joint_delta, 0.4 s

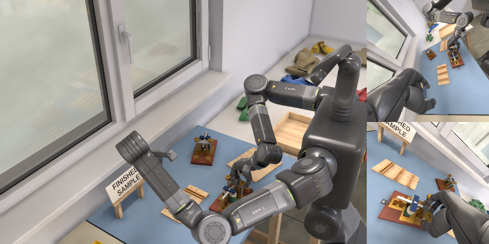R joints 91 1 -113 124 55 -101 146, 303 22 96, 1 2 -100, 95 -32 0, 25, tips 11 24 124, 25 66 125, 2 62 122, -10 40 66, -21 39 60. L joints 68 53 -21 78 97 -114 -49, 449 381 343, 0 -1 -100, -26 97 -1, 17, tips 15 -24 124, 15 -69 126, 7 -43 74, -10 -40 66, -21 -40 59. Torso joints 369. Base. Camera -118 1156 1167, 43 -72 -54, -87 -49 -4

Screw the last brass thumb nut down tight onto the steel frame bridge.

R505512490514492514475507t503499500i499509501m500502499r500500500l500500500 L503497497495497500498501t500500500i500500500m500500499r500500500l500500500 B500500500
